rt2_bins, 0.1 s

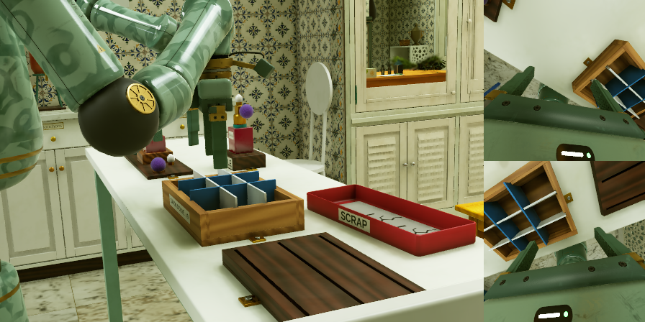R 371 -202 143, 0 0 -100, -41 -91 0, 110. L 454 108 127, -1 -1 -100, 21 -98 1, 110. Base. Camera -95 -1006 311, 53 83 -19, 84 -55 -5

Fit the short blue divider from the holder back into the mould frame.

1 128 128 128 128 128 128 1 128 128 128 128 128 128 1 128 128 128
